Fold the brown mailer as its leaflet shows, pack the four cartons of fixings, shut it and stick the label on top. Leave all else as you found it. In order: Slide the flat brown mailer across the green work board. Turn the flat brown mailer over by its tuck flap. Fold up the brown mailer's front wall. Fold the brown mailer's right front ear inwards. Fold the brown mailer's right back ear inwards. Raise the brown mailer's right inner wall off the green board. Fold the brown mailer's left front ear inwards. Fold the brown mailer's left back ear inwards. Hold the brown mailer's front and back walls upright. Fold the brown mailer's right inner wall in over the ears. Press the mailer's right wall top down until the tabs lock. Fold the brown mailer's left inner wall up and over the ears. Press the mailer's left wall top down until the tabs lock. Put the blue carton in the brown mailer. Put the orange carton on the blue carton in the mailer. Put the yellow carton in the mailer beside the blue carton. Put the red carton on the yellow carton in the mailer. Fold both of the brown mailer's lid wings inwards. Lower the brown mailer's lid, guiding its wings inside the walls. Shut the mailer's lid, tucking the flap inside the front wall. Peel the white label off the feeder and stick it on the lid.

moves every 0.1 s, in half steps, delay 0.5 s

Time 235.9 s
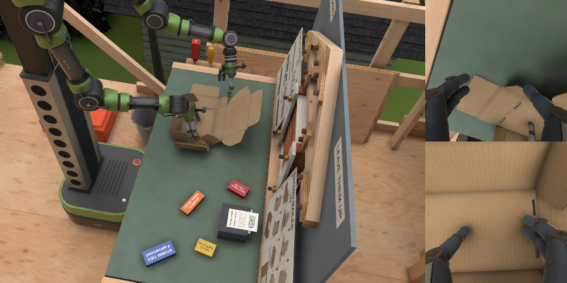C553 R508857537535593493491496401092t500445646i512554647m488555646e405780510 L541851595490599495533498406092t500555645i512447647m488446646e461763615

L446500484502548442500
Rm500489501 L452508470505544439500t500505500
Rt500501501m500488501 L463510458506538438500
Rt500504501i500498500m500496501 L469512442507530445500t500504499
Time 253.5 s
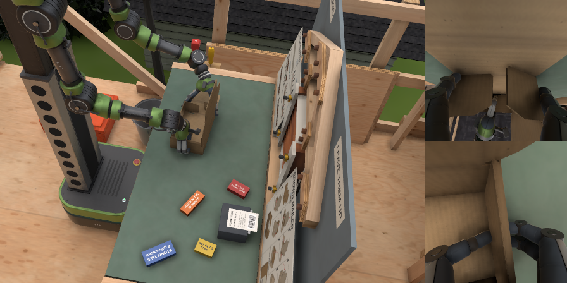C553 R499860508524594477473484405008t500487625i512512627m488512627e398781507 L511855563482569430596496472126t500581642i512432648m488418643e426779614

R497502500517500498500
R497502500520500495500i500489496m500488495
R497502500520500495500
R497502500520502495500
hold
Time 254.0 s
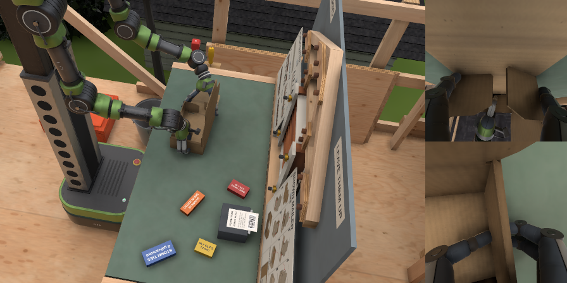C553 R499860508524595478473485405008t500487625i512512627m488512627e398781506 L511855563482569430596496472126t500581642i512432648m488418643e426779614

Rt500514491
hold
hold
R499506501493500501500
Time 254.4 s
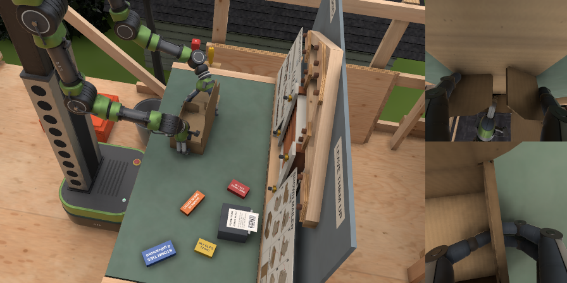C553 R499860508526596490473498404009t500486626i512511627m488512628e397781506 L511855563482569430596496472126t500581642i512432648m488418643e426779614

R499508501483500505500
R499508501476500506500
R499510499474502507500
R499514499476502506500
